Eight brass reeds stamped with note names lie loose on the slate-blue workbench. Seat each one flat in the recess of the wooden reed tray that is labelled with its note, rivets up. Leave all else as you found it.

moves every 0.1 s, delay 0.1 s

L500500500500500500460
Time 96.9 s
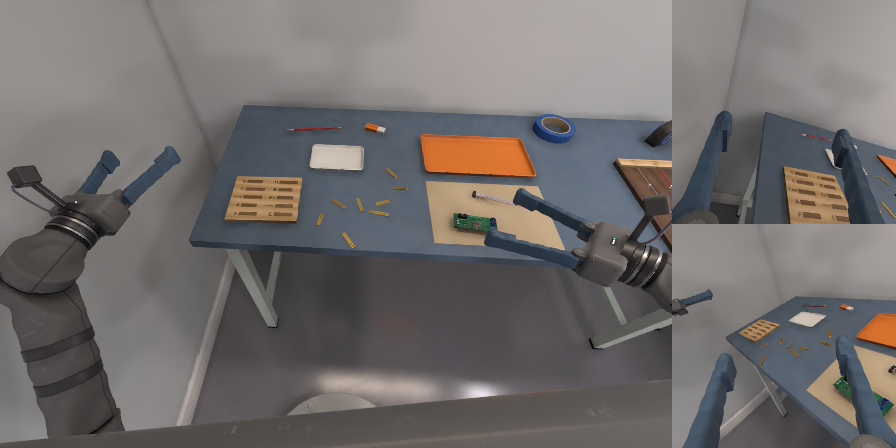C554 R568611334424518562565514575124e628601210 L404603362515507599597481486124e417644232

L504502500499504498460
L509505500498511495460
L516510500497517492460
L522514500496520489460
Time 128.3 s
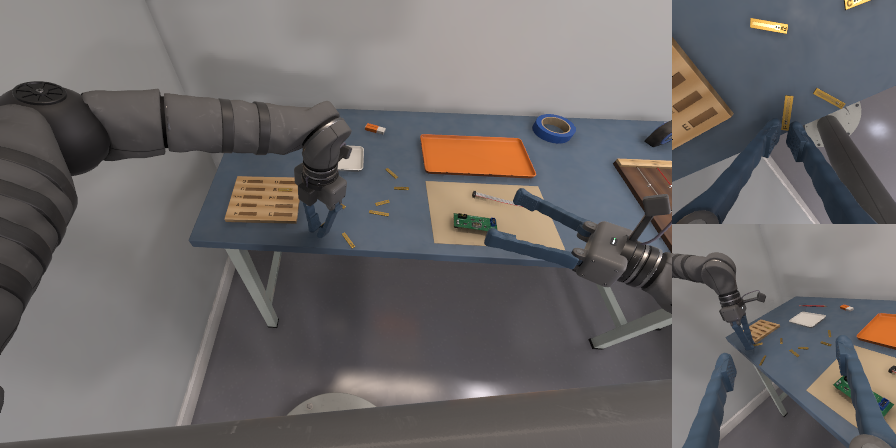C554 R568611334424518562565514575124e628601210 L482649351494600493573500432008e415558321

L438499521498527504500
L438500521498527504500
L438501521498527504500
L439501520498528504500
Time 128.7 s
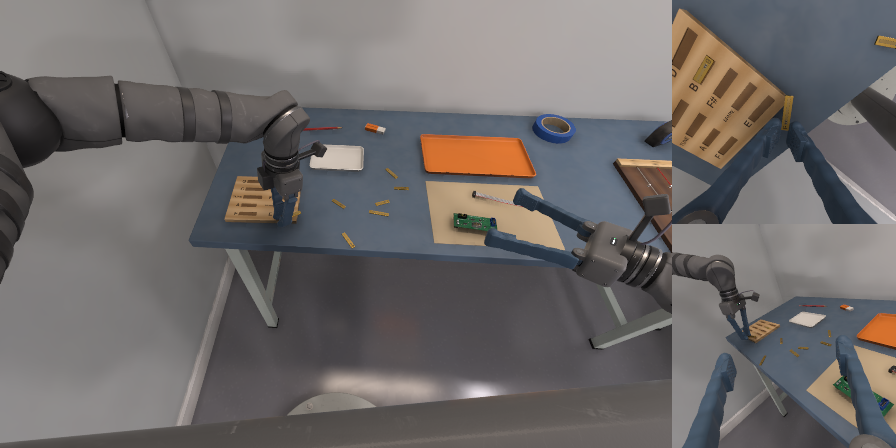C554 R568611334424518562565514575124e627601210 L461649358487599493548500412008e406553318

L443502519499528504500
L449503517499527504500
L460505513500524504500
L471505509500521504500
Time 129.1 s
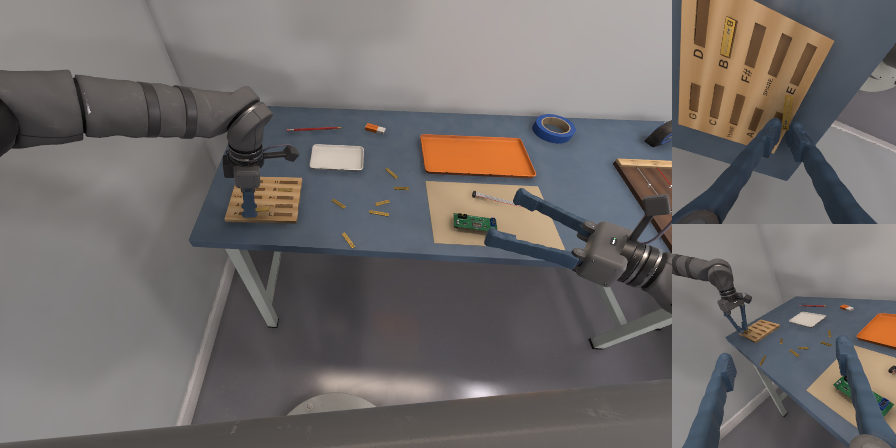C554 R568611334424518562565514575124e628601210 L441649365482598497517500401008e398550315

L484504504500514503500
hold
hold
hold
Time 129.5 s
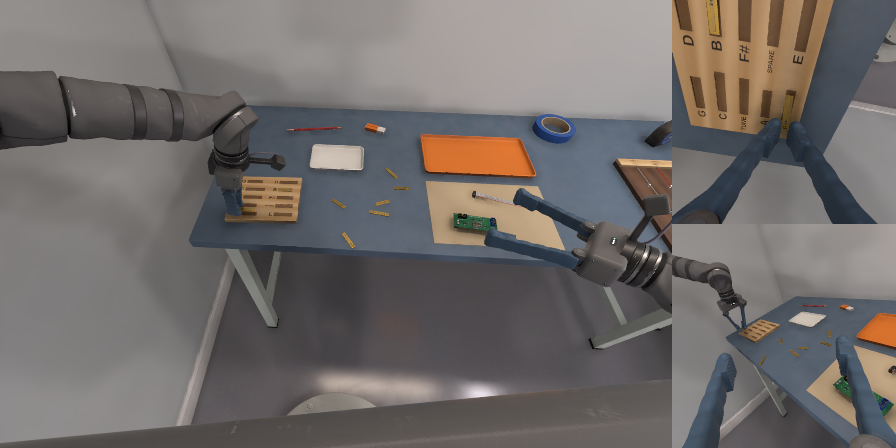C554 R568611334424518562565514575124e628601210 L433651367478598500497500400008e396549314

hold
L500504500500502500500
L500507500500504500500
L501508500500504500500
L501505500
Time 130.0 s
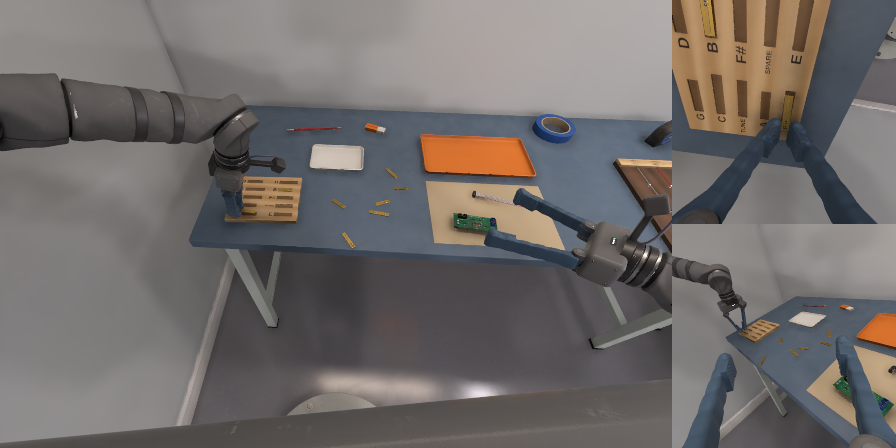C554 R568611334424518562565514575124e628601210 L433652367478597501494500400008e396549314

hold
L501501500500500500506
hold
L501500500
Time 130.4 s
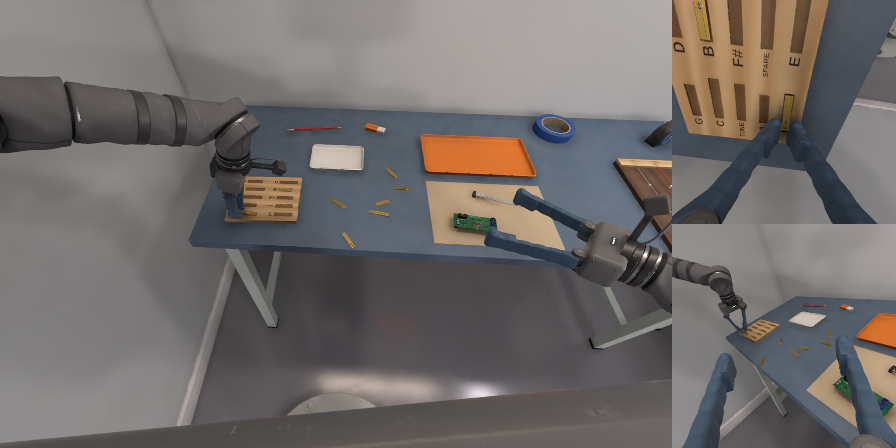C554 R568611334424518562565514575124e628601210 L434653367478597501493500400008e396550314

hold
hold
hold
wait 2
L500496500
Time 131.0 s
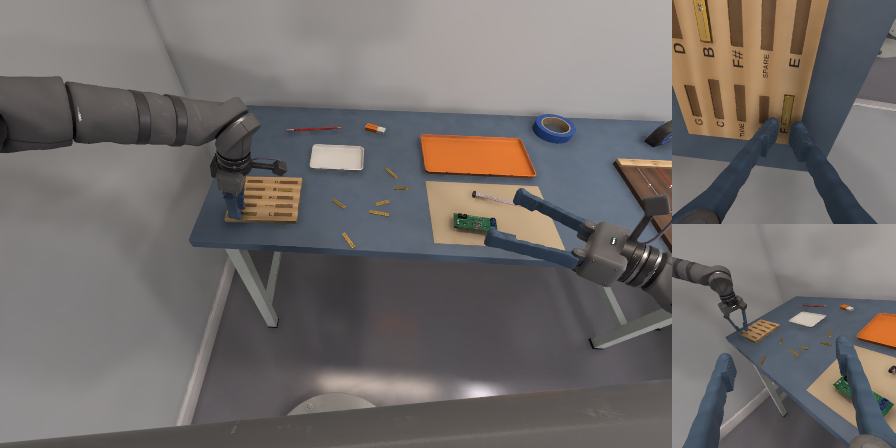C554 R568611334424518562565514575124e628601210 L434653367478597501493500400014e396550314

L502491500500499499486
L512487500500493496500
L526487499500486493500
L544490499501478490500e507510504
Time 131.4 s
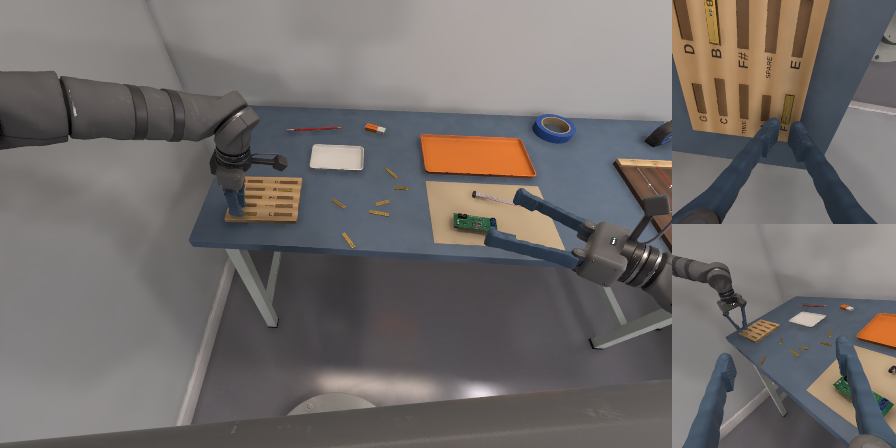C554 R568611334424518562565514575124e628601210 L436650367480598501498500400003e396549314

L558494498501473488500
L566497499503471486500
L570499499504470486500
L570499499505470486500
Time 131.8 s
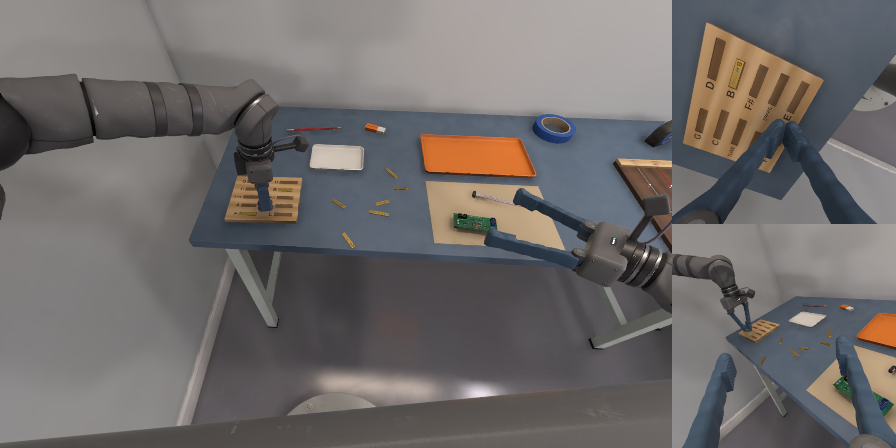C554 R568611334424518562565514575124e627601210 L455648367494600499529500404000e399553316

L570500498506470486500
L569500498508470487500
L569501498509469488500
L569502499510469489500
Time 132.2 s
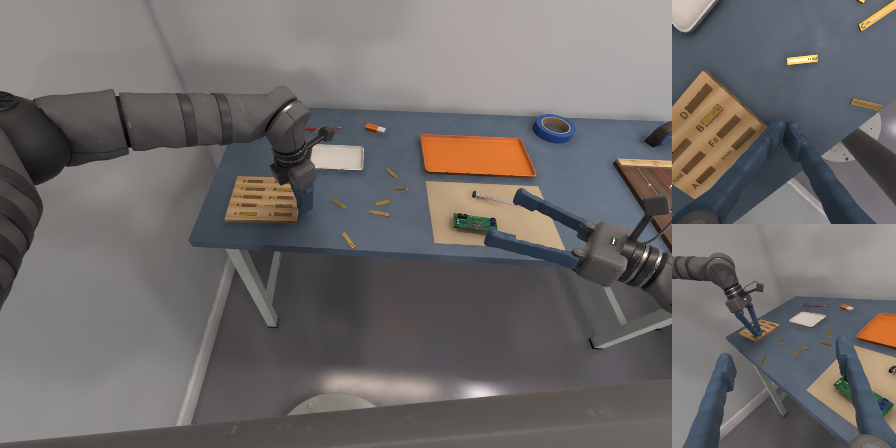C554 R568611334424518562565514575124e628601210 L479648367508599507561500421000e406559318

L568503498511470489500
L563503498512470490500
L555504498513470491500
L543505499512472493500
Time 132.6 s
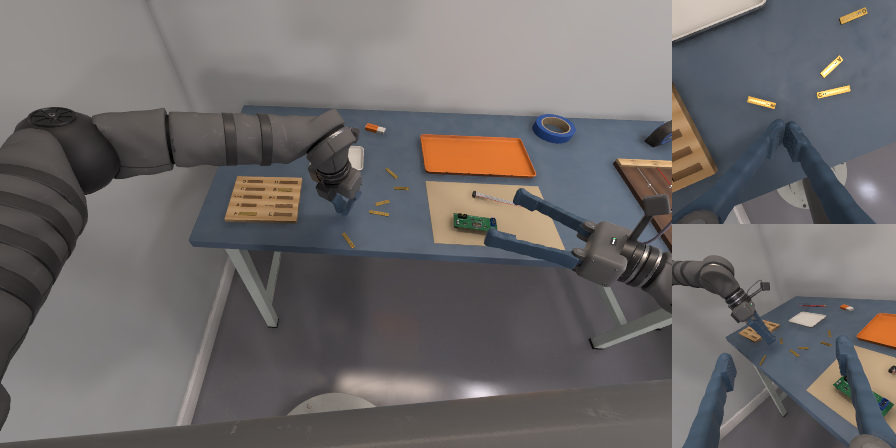C554 R568611334424518562565514575124e628601210 L502649366514596524585500448000e416566320

L531505499511476495500
L517504499507485497500
L508502500504493498500
hold
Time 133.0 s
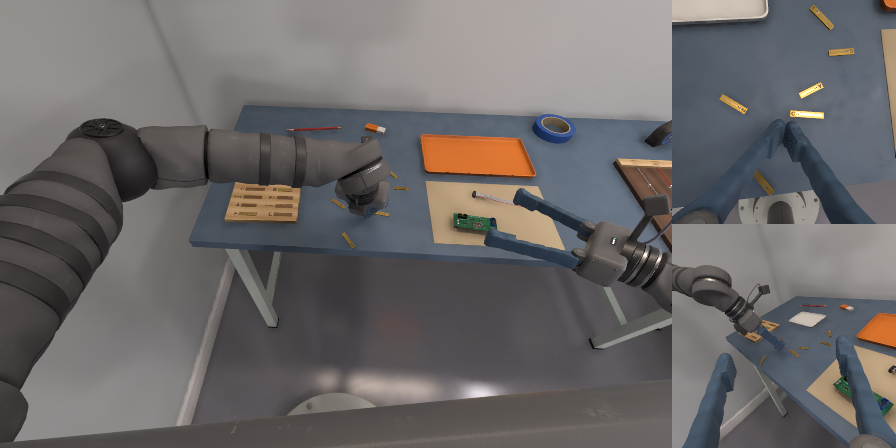C554 R568611334424518562565514575124e627601210 L512651366511592538596500471000e426570321

L500500500
hold
hold
L511501505502500500500
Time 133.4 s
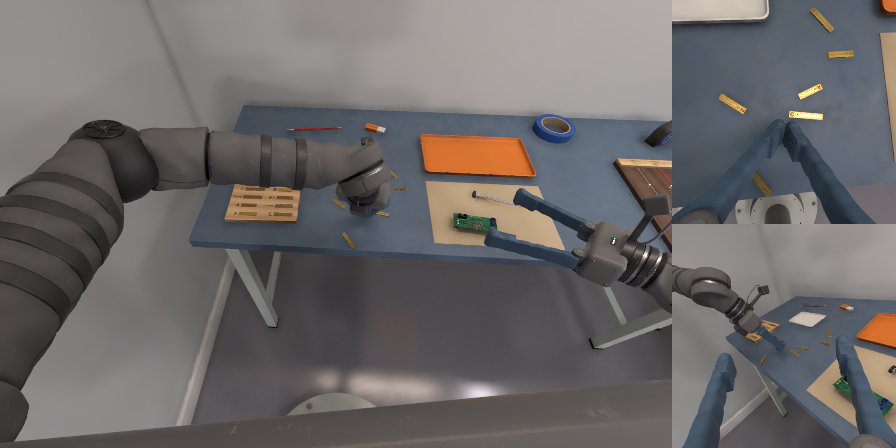C554 R568611334424518562565514575124e628601210 L512651366512591539596500472000e426570321

L523501511504500499500
L536503516506500498500
L541504518507499498500e540506499
L538507516507499498500e539502499
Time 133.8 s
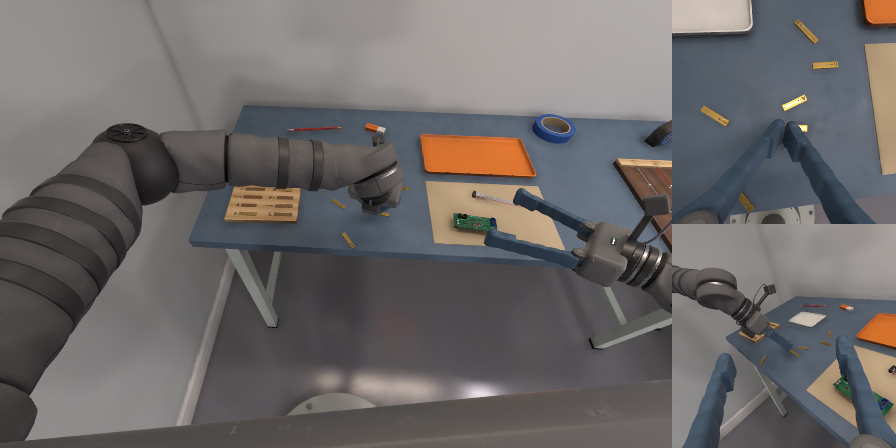C554 R568611334424518563565514575124e628601210 L521651370513589543596500472000e432572321

L530509513507500498500e531502498
L518511508
L507512502
L501509494500500500500
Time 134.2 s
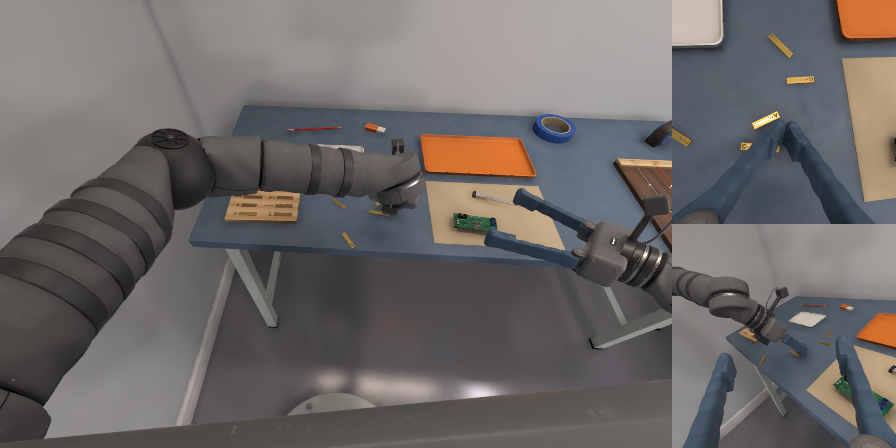C554 R568611334424518562565514575124e628601210 L530654374514586549596500472000e444573321

L496505488498500501500
L493502483496500501500
L490502480494500502500
L487502480494500502500
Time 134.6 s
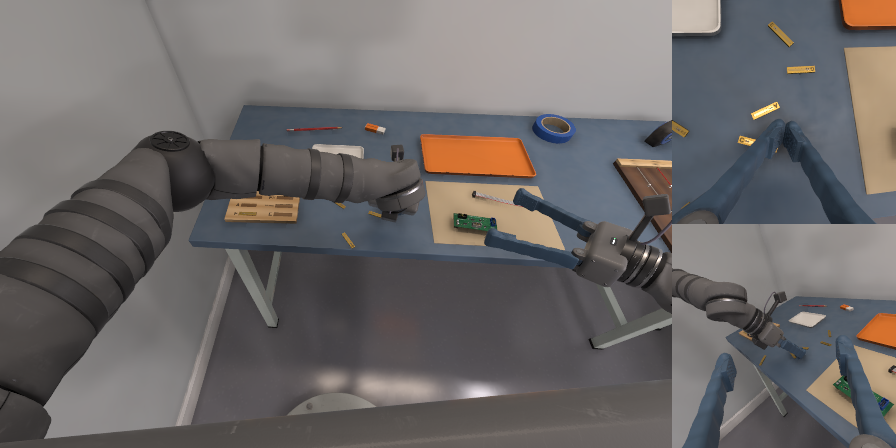C554 R568611334424518562565514575124e627601210 L529656370514587547596500472000e443574321

L485502481494500502500
L482502484494500502500
L480502486493500502500
L478502489493500502500
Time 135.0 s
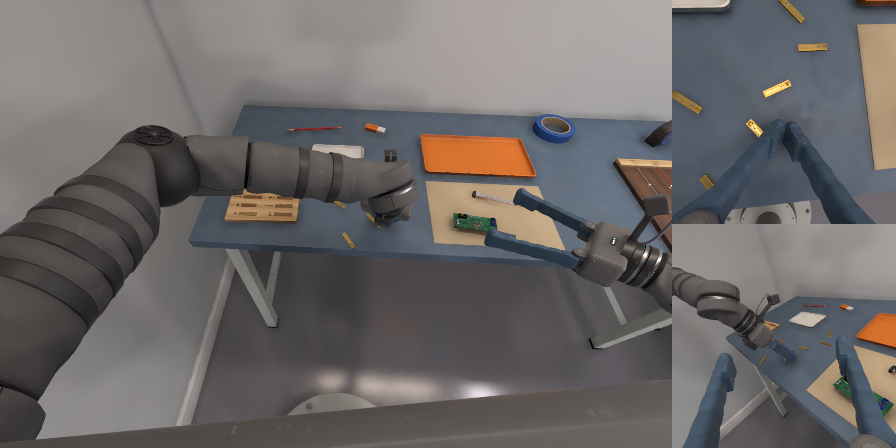C554 R568611334424518562565514575124e628601210 L524656364512591541596500472000e439572321

L477502492493500502500
L479502495494500502500
L482501498
L490496499497500501500
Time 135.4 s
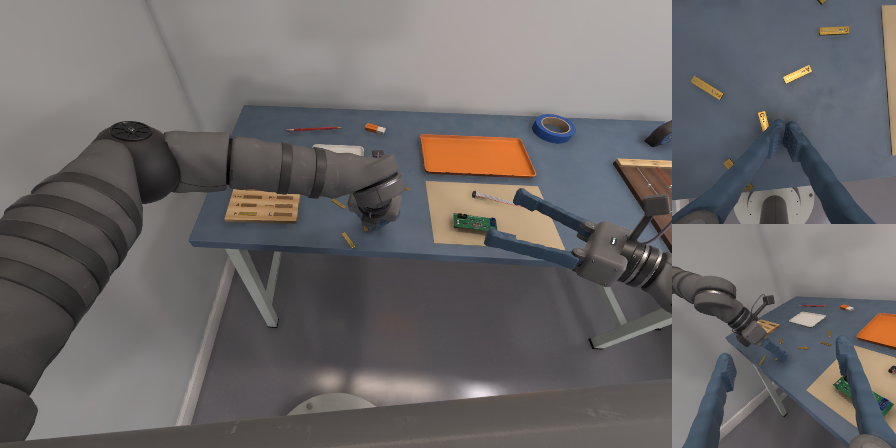C554 R568611334424518562565514575124e628601211 L517656361510594534596500472000e433571322

L498491499498499501500
L506488496500494500500
L510490492500488500500
L511494488501484500500
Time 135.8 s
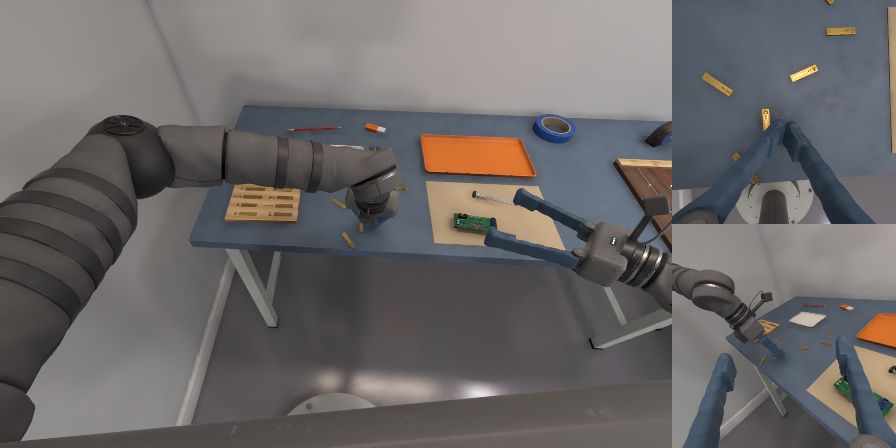C554 R568611334424518562565514575124e627601210 L516654360508594532597500476000e432569322

L510497487501483500500
L508499490500487500500
L504500495500493500500
hold
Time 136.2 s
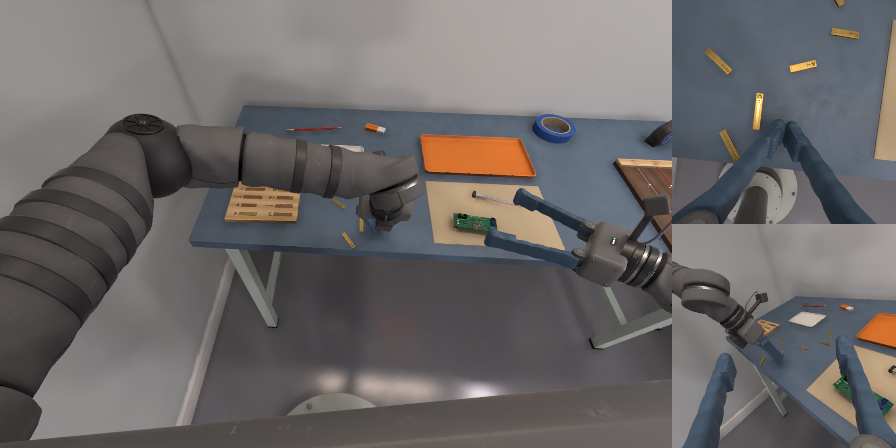C554 R568611334424518562565514575124e628601210 L519653356503594534600500493000e438569322

hold
hold
L491499513
L483499525
L478502533
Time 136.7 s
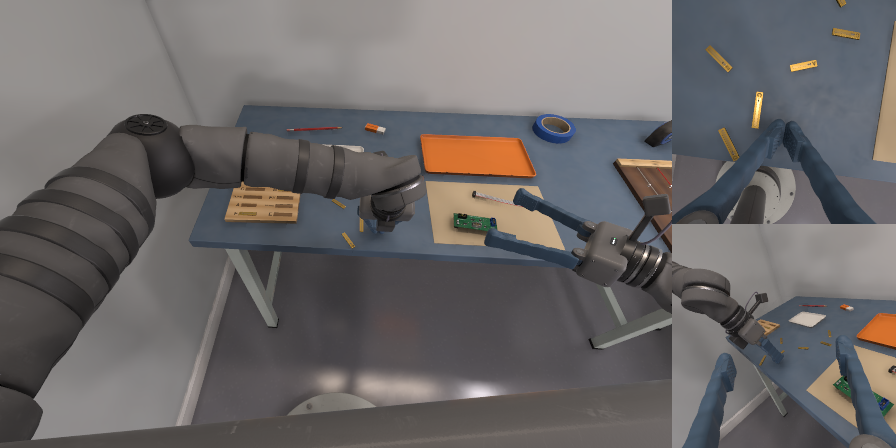C554 R568611334424518562565514575124e627601210 L519653357502594534600500494000e438569322

L481506530
L488512519
L494515509
L498512498
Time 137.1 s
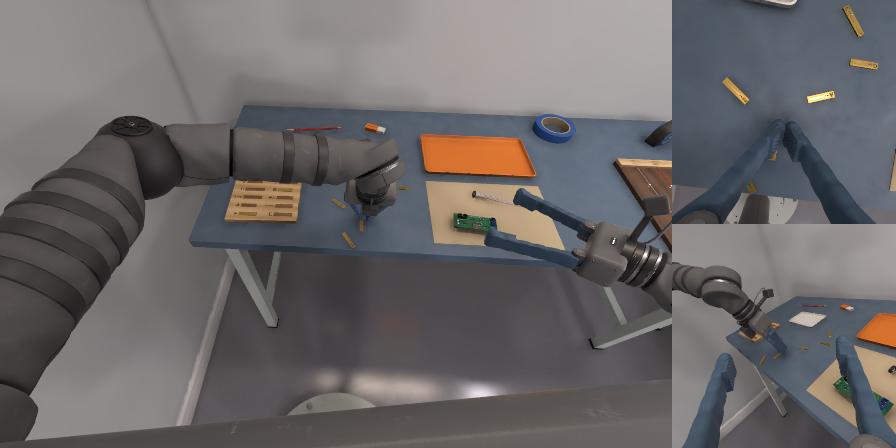C554 R568611334424518562565514575124e628601210 L512654367502594533600500494000e434570322

L499507490500500501500
L498507480
L498507470498500501500
L498507463
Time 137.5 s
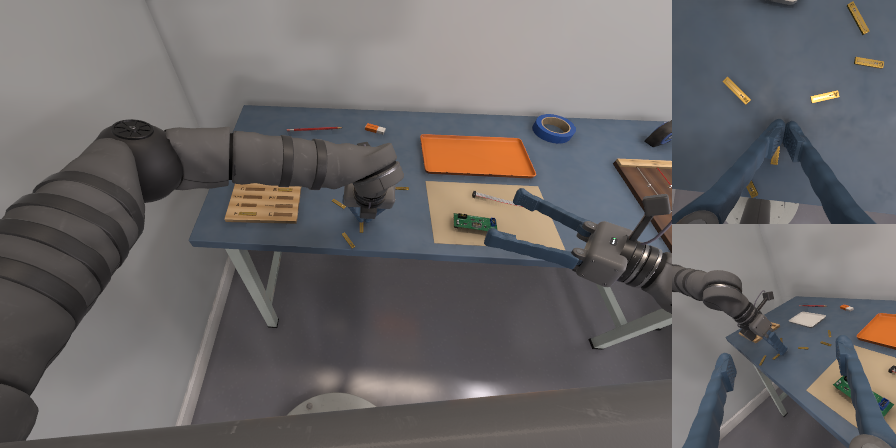C554 R568611334424518562565514575124e628601210 L512656365502594534600500494000e434570322

L498507462497499500500
L498507465497499500500
L498506472497500500500
L498501481
